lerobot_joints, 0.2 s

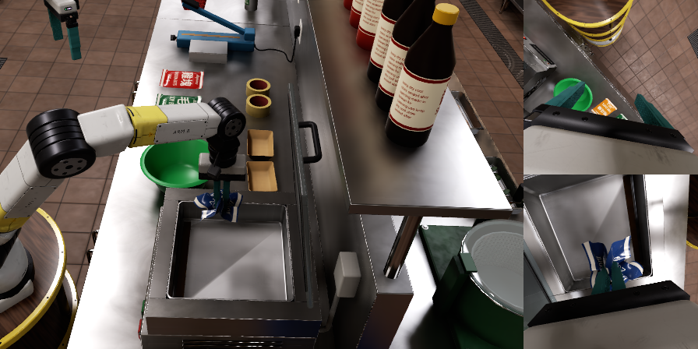R joints 52 25 38 83 -25 75 -57, 556 -431 276, 0 0 -100, -71 70 0, 7. L joints -12 9 -1 74 -10 99 1, 515 152 482, -1 2 -100, 15 99 2, 110. Camera -106 -1097 1224, 57 47 -67, 69 -72 8
{"right_j1.pos": 52.0, "right_j2.pos": 24.8, "right_j3.pos": 37.7, "right_j4.pos": 82.9, "right_j5.pos": -24.6, "right_j6.pos": 75.3, "right_j7.pos": -56.6, "right_grip.pos": 6, "left_j1.pos": -11.6, "left_j2.pos": 9.0, "left_j3.pos": -1.1, "left_j4.pos": 74.1, "left_j5.pos": -10.0, "left_j6.pos": 99.0, "left_j7.pos": 0.6, "left_grip.pos": 100}

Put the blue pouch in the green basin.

{"right_j1.pos": 47.8, "right_j2.pos": 25.4, "right_j3.pos": 39.7, "right_j4.pos": 84.1, "right_j5.pos": -25.8, "right_j6.pos": 75.3, "right_j7.pos": -49.9, "right_grip.pos": 5, "left_j1.pos": -10.6, "left_j2.pos": 11.5, "left_j3.pos": -0.4, "left_j4.pos": 74.5, "left_j5.pos": -10.8, "left_j6.pos": 96.2, "left_j7.pos": -8.1, "left_grip.pos": 95}
